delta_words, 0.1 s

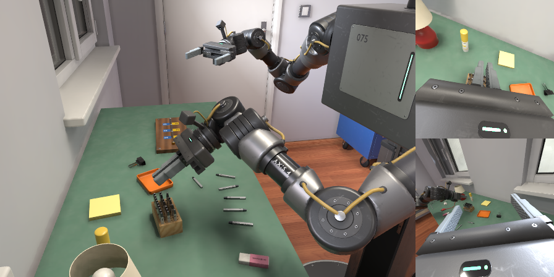R -18 230 1039, -59 7 -80, -80 -4 59, 110. L -109 390 578, -78 56 -29, -35 1 94, 7. Camera 527, 0 45 89, 100 1 0

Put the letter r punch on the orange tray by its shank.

R right 0 L right 1 down 1 open 1
